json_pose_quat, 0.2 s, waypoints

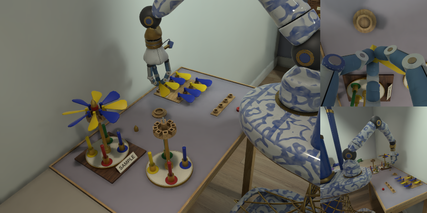R 533 167 173, 0 -1 -100, -92 39 -1, 2, tips 0 -7 145, 9 4 147, -10 4 147. Base. Camera -209 798 761, 62 -52 -59, -69 -71 -10
{"arm": {"position": [0.533, 0.167, 0.173], "rotation": [0.002, 0.553, -0.833, 0.006], "gripper": 0.002, "thumb": [0.000, -0.007, 0.145], "index": [0.009, 0.004, 0.147], "middle": [-0.010, 0.004, 0.147]}, "base": [0.000, 0.000, 0.000]}

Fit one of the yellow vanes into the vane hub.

{"arm": {"position": [0.487, 0.210, 0.196], "rotation": [0.009, 0.351, -0.936, 0.005], "gripper": 0.000, "thumb": [0.000, -0.002, 0.143], "index": [-0.003, 0.001, 0.141], "middle": [0.002, -0.001, 0.141]}}
